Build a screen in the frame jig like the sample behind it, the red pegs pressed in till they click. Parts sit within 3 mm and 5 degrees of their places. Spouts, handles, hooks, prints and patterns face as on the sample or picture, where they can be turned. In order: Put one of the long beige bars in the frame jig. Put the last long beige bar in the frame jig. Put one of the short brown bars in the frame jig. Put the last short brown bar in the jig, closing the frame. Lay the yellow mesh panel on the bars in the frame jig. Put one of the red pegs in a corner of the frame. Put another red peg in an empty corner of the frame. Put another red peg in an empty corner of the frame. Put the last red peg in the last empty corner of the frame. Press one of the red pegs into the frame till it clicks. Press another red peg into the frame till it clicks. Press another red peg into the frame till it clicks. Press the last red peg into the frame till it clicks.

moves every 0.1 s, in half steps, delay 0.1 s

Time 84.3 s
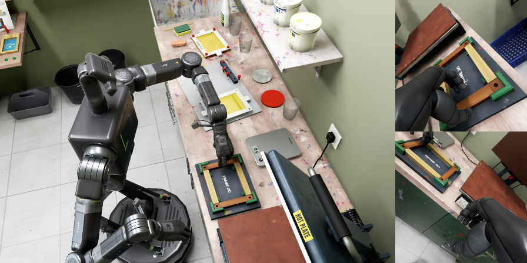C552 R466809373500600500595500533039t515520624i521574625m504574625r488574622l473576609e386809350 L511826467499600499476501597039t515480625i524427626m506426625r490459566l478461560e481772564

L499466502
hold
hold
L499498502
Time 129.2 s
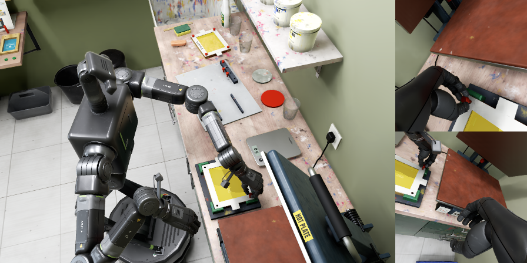C552 R477794378500600500600500490038t515520624i521574625m504574626r488574622l472576609e400786338 L542828424500600500408500538007t514467625i524445625m506445626r490457556l478458551e488770507

L497480503
L499474504501500503500
L499476504
L497482501
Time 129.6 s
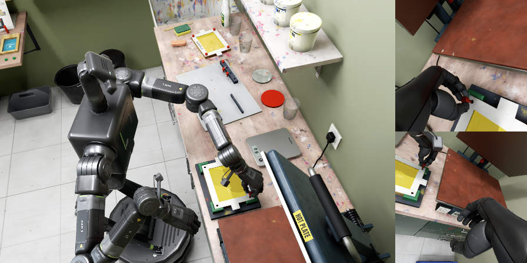C552 R477794378500600500600500490038t515520624i521574625m504574626r488574622l472576609e400786338 L542825424500600500408500538007t514467625i524445625m506445626r490457556l478458551e488769507

hold
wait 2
Lt502482494
L499502502
L499506502
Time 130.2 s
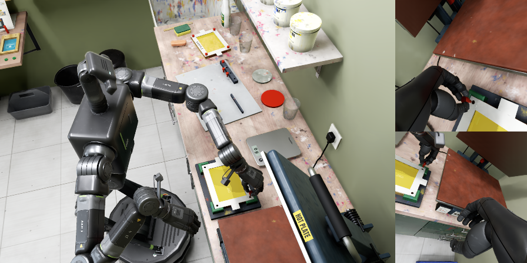C552 R477794378500600500600500490038t515520624i521574625m504574626r488574622l472576609e400786338 L542823424499600500408499538007t514467625i524445625m506445626r490457556l478458551e488768507

L499510502
L499510502
L499510502
L499508502
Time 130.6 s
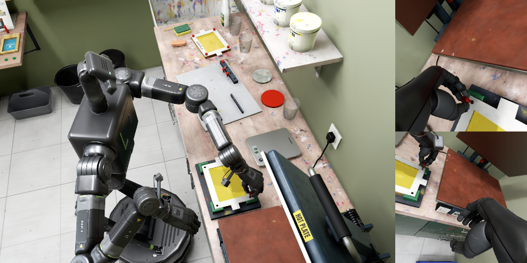C552 R477794378500600500600500490038t515520624i521574625m504574626r488574622l472576609e400786338 L542825424499600501408499538007t514467625i524445625m506445626r490457556l478458551e488769506

L497508503
L497508503
L497510503
L499510502
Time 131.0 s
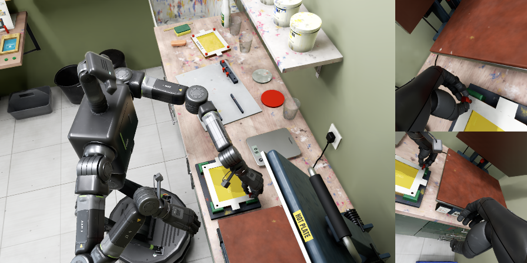C552 R477794378500600500600500490038t515520624i521574625m504574626r488574622l472576609e400786338 L542827424499600500408499538007t514467625i524445625m506445626r490457556l478458551e488770506

L499512502
L499512502
L499512504
hold
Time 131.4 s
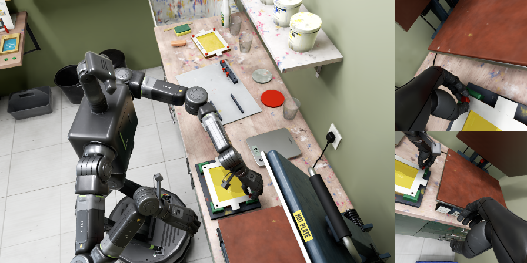C552 R477794378500600500600500490038t515520624i521574625m504574626r488574622l472576609e400786338 L542830424499600500408499538007t514467625i524445625m506445626r490457556l478458551e488772506

hold
hold
L499498502
hold
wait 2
